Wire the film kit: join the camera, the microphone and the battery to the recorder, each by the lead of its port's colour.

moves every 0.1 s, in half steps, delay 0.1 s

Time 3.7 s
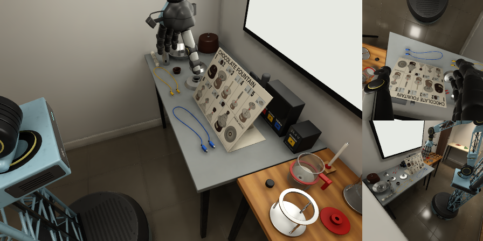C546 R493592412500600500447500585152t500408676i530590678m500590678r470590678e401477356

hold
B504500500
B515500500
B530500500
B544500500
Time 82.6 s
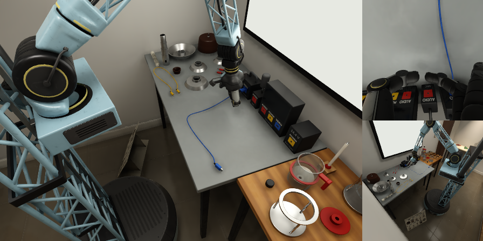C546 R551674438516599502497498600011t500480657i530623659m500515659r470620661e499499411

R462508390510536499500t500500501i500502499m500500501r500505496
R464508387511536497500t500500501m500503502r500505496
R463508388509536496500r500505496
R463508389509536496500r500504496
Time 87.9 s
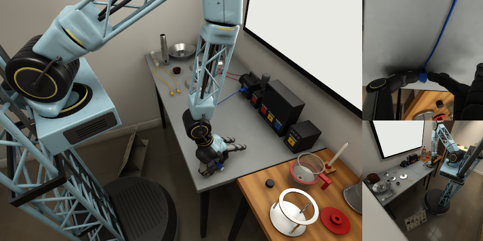C546 R526691363529596497575480563019t500479657i530625657m500521661r470625657e515510378

R500508500486500517500t500497502m500499499
R501508503487500515500t500496502
R501508503489502512500t500497503
R499508502493502508500t500496503m500498499
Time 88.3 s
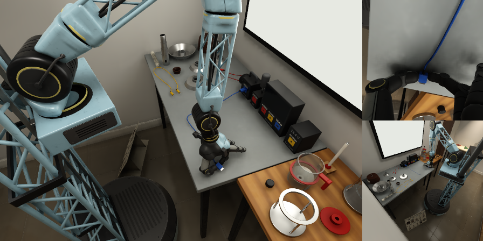C546 R526692363518598488576493564019t500478656i530625657m500521660r470625657e513510389

R497508501495500504500t500498502m500497499
R498508499t500504499i500496504m500491496r500495504
R498506499500500500500t500508497i500493506m500485493r500493506
Rt500509497i500493506m500484493r500493506
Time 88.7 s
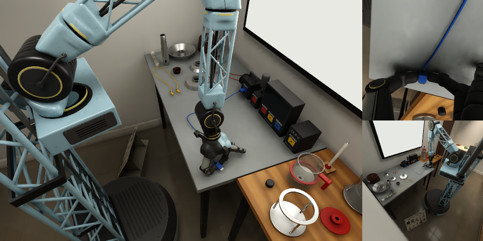C546 R526693363516598486576496564015t500479656i530623658m500518659r470621660e513510392

R500504500i500493506r500492506
R500496500t500509497i500492506r500492506
R500486500r500492506
R498474499i500492506r500492505
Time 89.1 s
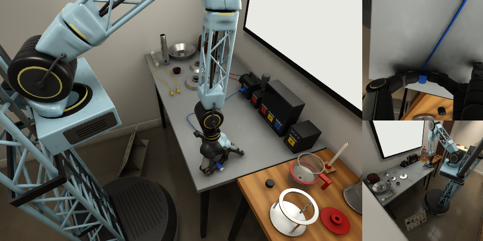C546 R526692363517598487577495564014t500481656i530617663m500518660r470612667e512509391

R500464500t500507497i500492506m500487493r500492505
R500460500t500503499i500492505m500492496r500492505
R500464500t500502500i500492505m500494497r500492505
R500478500i500492505
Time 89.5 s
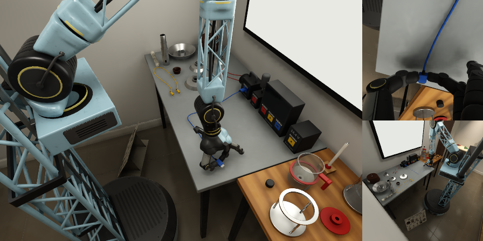C546 R526684363517598487577496564015t500480656i530607670m500519660r470603673e508502390

R502492501i500492505m500493497r500497501
Rt500503499i500492504r500499500
Ri500496502r500499500
Ri500497501r500497501
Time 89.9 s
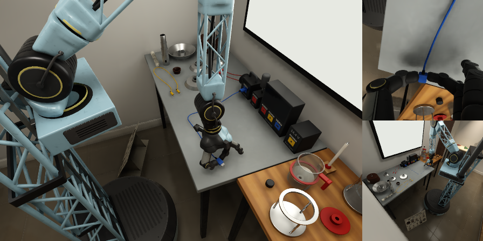C546 R526683363516598487577496564016t500480657i530599675m500519660r470599675e507501390

R509498508498492499500t500506497m500489494r500498500
R530494524497478501500t500510495i500498500m500483491r500499500
R545492538496466502500i500498501r500499500
R552490542495462501500t500511495m500481490
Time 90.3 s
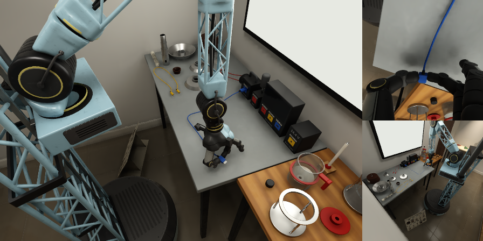C546 R531682367517598487568497574014t500481656i530597675m500518660r470597675e506500393

R555490541496462500500t500513494i500499501m500477487
R556488544496460500500t500515492m500473484r500499501
R557488542496460500500t500517491i500499500m500470481
R556488544496460500500t500519489i500499500m500467478
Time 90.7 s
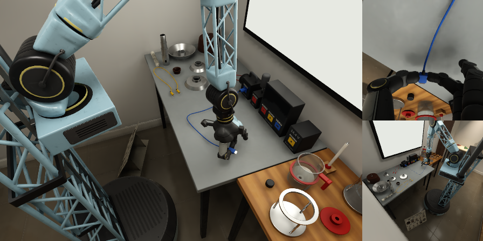C546 R542680376520597489545501590013t500481656i530596676m500518660r470596676e504500398

R554490543497462498500t500521487m500465475
R554488543497462498500
R555488541497460498500
R555488541497460498500
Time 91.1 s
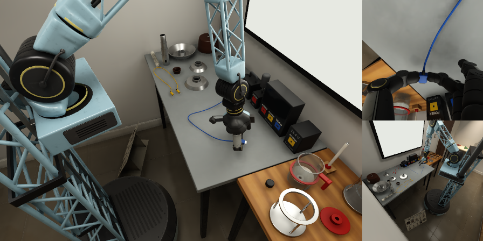C546 R553678385523597492518503598013t500482656i530595676m500518660r470595676e504499399

R555490541497460498500
R555492541497462498500
R555496541498462496500
R553502535498460496500
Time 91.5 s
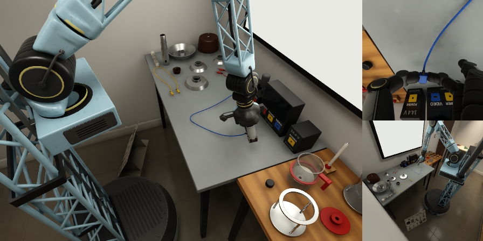C546 R564676393526597496491506599013t500482656i530595676m500518660r470595676e505500396

R554510531498460496500
R555518525498460496500
R553524521498464496500
R548524516499466495500
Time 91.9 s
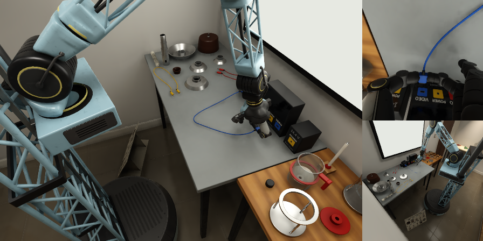C546 R575680399528596501464509593013t500482656i530595676m500518660r470595676e511506389

R534520513500476496500
R518510506499488497500
Rt500520488i500499500m500467477r500499500
R500498500t500517490i500495502m500471481r500495502
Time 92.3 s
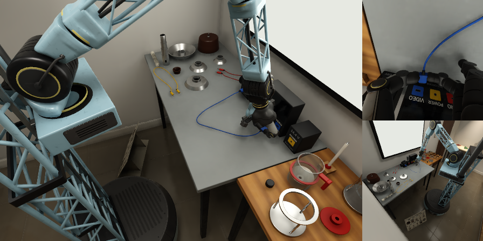C546 R580682401529596504454510588013t500482656i530594676m500518660r470595676e513510387

Rt500514492i500491503m500475485r500492503
Rt500511494m500480489r500492503
Rt500509495i500498501m500483491r500498501
R508500502502500501500i500504499r500503499
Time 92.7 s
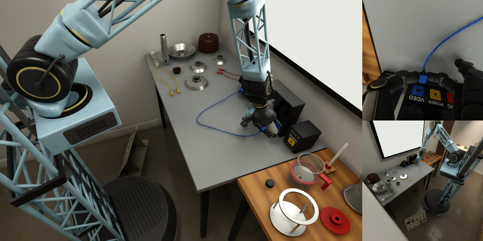C546 R580682401529596504454510588014t500481656i530587679m500518660r470587679e513510387

R523500504505500503500i500506498r500505498
R536498505507500504500
R539498504507500504500t500511494i500503499m500481489r500504498
R531498506505500503500t500511495r500502499
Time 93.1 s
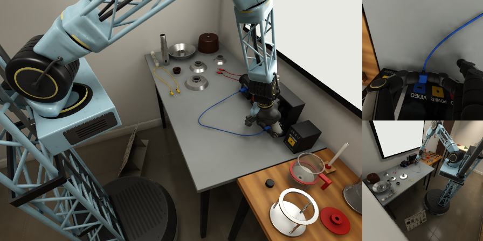C546 R586682402527596507454506589014t500481656i530592677m500518660r470592677e516513375

R524498507503500502500t500509496m500483491
R518500506i500501500r500501500
R512504503
R510508503
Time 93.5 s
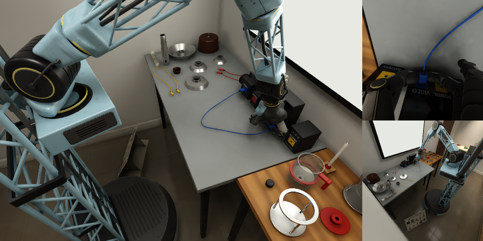C546 R589683403526596508454505589014t500481656i530594677m500518660r470594677e518515370

R510506503
R509504505
R508500502
R510498503
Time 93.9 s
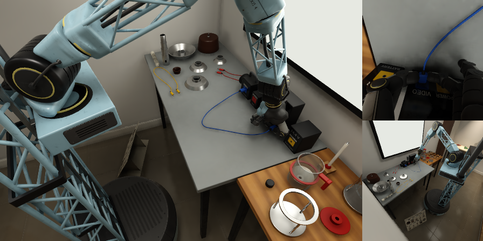C546 R591684403526596509454504589014t500481656i530594677m500518660r470594677e519517370

R512496503t500511494m500481489
R514498504t500513493m500477486
R516496505t500515491m500473483
R519496507t500517490m500470481
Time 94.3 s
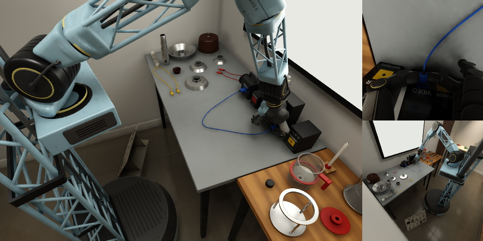C546 R592683404526596509453505588013t500482656i530594677m500518660r470595677e519518369

R522496506t500519489m500467478
R523496509t500521488m500464474
Rt500520488
Rr500499500
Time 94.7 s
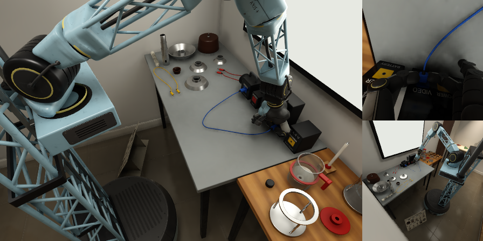C546 R592684404525596509452505587013t500482656i530594677m500519660r470595676e519519368

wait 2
R521494507
R523494508
R525494509
R526494510
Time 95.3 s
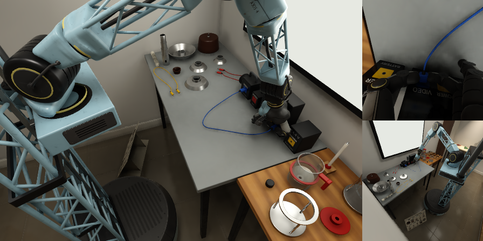C546 R593684404525596509451505587013t500482656i530594677m500518660r470595676e520519368

R526494510
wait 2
R524494511t500510494m500479489
R520494509t500500501m500499500r500500501
R517494507t500499500r500501500
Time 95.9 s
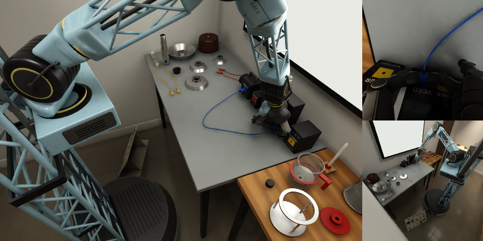C546 R593684404525596509451505587013t500482656i530594677m500519660r470595676e520519368

R510496506m500499500r500500499
R502498504t500499499m500499499r500501499
R496498502502510501500t500499499r500500499
R489498498501512505500t500495500i500502499m500503500r500502499
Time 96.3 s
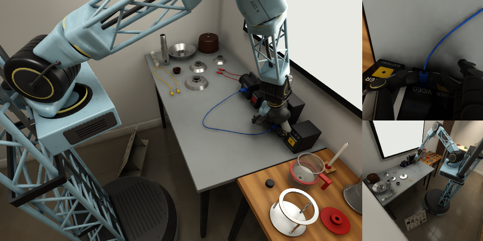C546 R593683404526596509451505587017t500480656i530594677m500521660r470595676e519518368

R482498494502514513500t500491501i500516491m500506499r500513494
R479498492502514517500t500490502i500521488m500506500r500518491
R477500491500512516500t500494501i500520487r500522486
R484500495501508510500t500498501i500515489m500501500r500516488
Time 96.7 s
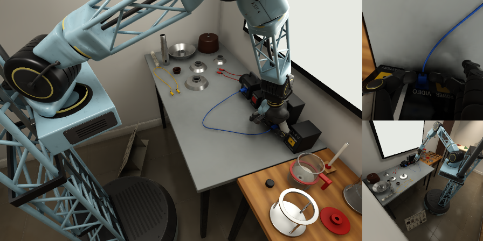C546 R589683403518598508457501590031t500472657i530610668m500526660r470609669e520519363

Ri500511492r500512490
hold
R501500498t500504500i500504496m500499500r500504497
Rt500506500m500495500
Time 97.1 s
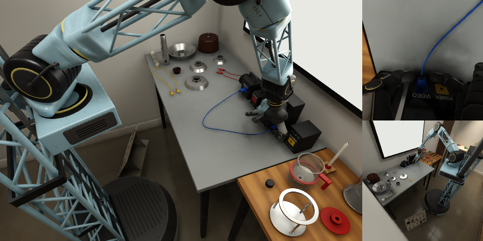C546 R587683402516598508460499591032t500471658i530624658m500526660r470623658e520519362

Rt500505500
Rm500495500
Rt500502500m500495500
Rt500502500m500495500
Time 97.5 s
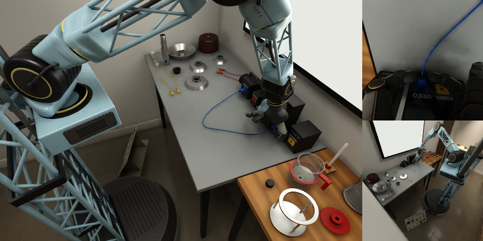C546 R588683402516598508460499592022t500476658i530620661m500521660r470625657e520519362

Rt500503500m500495500
Rt500504500m500495500
Rt500504500m500495500
Rt500504500m500495500
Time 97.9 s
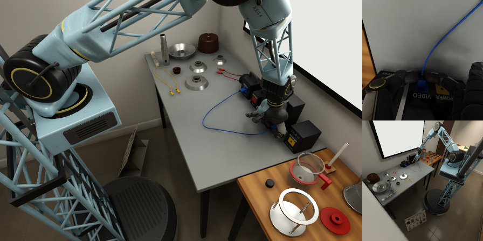C546 R588683402516598508460499592013t500479658i530619662m500515660r470625657e520519362

Rt500504500m500495500
Rt500504500m500495500
Rt500505500m500495500
Rt500505500m500496500
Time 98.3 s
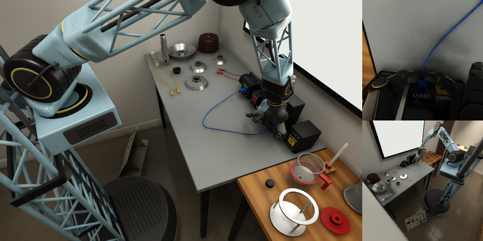C546 R587683402516598508460499591003t500483658i530619662m500510660r470625657e520519362

Rt500505500m500501500
Rt500502498i500505496m500496498
Rt500505496i500502498m500490494r500495504
Rt500508494i500498502m500484491r500493506
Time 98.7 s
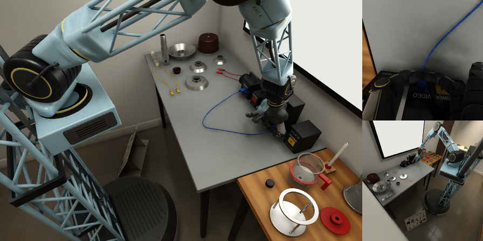C546 R587683402516598508460499592001t500486659i530620661m500510661r470624657e520519362

Ri500493505m500484491r500493506
Rt500506497i500492506m500490495r500492506
Rt500503498m500494497r500492506
Ri500494504r500492506
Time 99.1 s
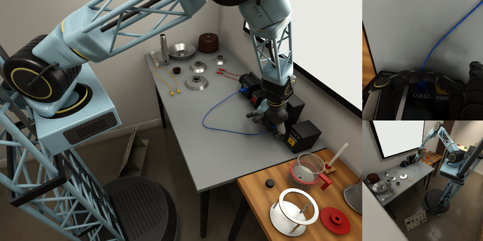C546 R587683402516598508460499592000t500486658i530613667m500508660r470615665e520519362

Rt500503498i500497502m500494497r500492505
Rr500495503
R503500502500504500500i500500499r500499500
R506500506500510500500i500502498r500503498
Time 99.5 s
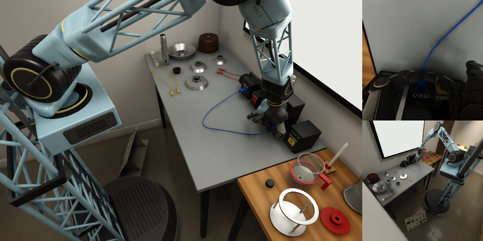C546 R587683402516598508460499592000t500485658i530609669m500508660r470607670e520519362

R509498508500510500500i500503497r500505496
R514498508500506500500i500505497r500506496
R517498507i500505497r500506496
R518498508i500504497
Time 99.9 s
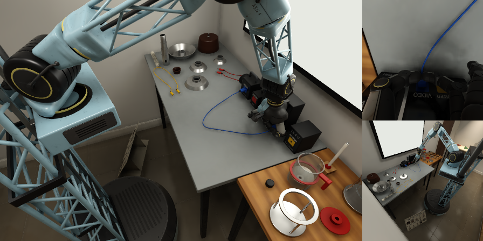C546 R588683403516599507465499594000t500486658i530613666m500508660r470612666e520519364

R519496507i500503498r500503498
Rr500502498
Rr500502498
Ri500501499
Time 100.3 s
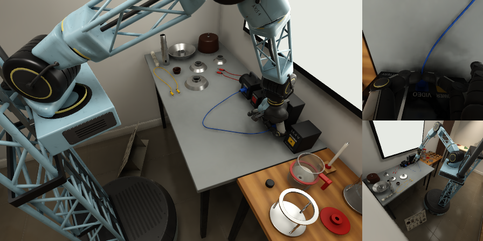C546 R588683403516599507465499594000t500486658i530617663m500509660r470616664e520519364

hold
hold
R514498504
R506498501
R500498500
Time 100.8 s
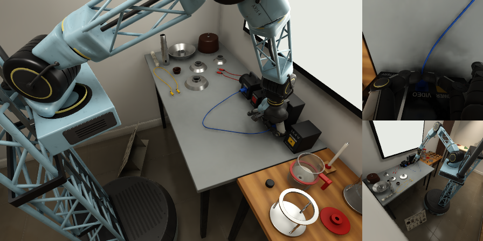C546 R588683403516598507465499594000t500486658i530618663m500509660r470617663e520519365

R497498498
R497500498r500501500
hold
R498502499499500502500
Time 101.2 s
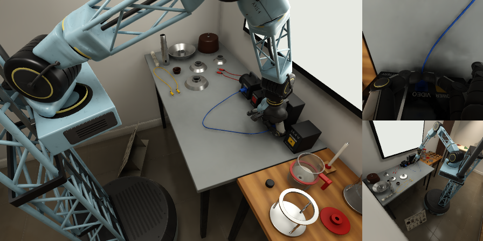C546 R588683403516598507465499594000t500486657i530618663m500508660r470618662e519518365

hold
R498500499
Rt500502499i500501499m500496497
Rt500499500i500503497m500501499r500503497
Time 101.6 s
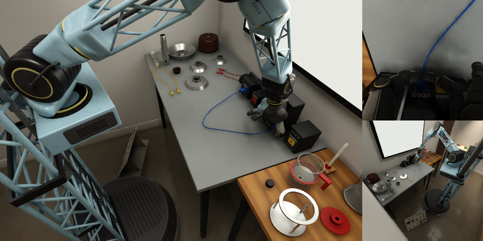C546 R587683403516599506465500594000t500486658i530618662m500508660r470618663e519518365

Rt500495500i500506495m500507500r500506495
Rt500494500i500506495m500509500r500506495
Rm500509500
Rm500505500r500501499
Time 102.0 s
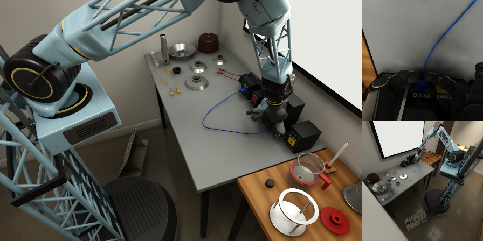C546 R587683403516599506465500594011t500482658i530624658m500516660r470624657e519518365

hold
hold
R494492499r500502498
R482478494
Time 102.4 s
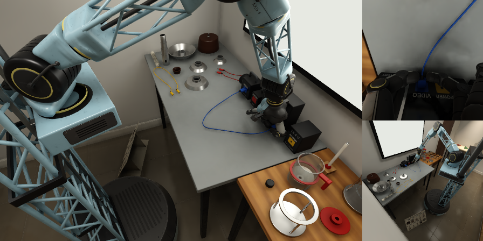C546 R587682403516599506465499594014t500480657i530624657m500518660r470623659e519518364

R466460492t500498500m500501500
R450444494500502500500
R433450512500510500500
R419474541501520503500
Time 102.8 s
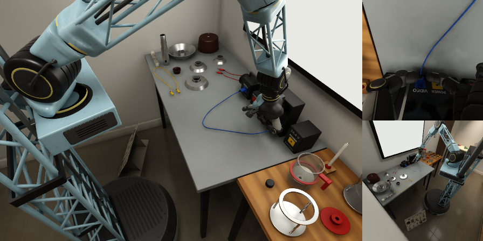C546 R578673402516598506468499595016t500479657i530624657m500519660r470623659e513506366

R412498565501528503500
R412508572501530503500
R415506571501528503500
R413506570501528503500
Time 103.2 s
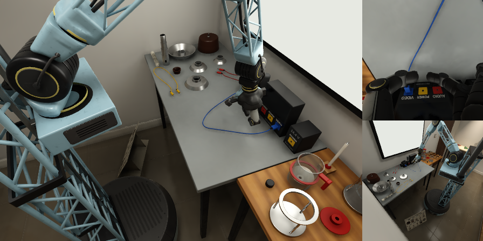C546 R560673416516599504487498599017t500479657i530624657m500519660r470623659e506499388

R415506571502530501500
R414508573502530501500
R415508571502528501500
R416508569501528503500
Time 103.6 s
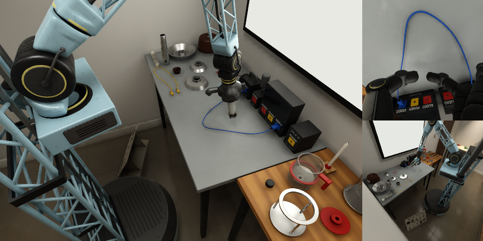C546 R543675430517599503508496600017t500479657i530624657m500519660r470623659e497496411

R413508570502528501500
R412508572502530501500
R411508574502530501500
R411508574502530501500
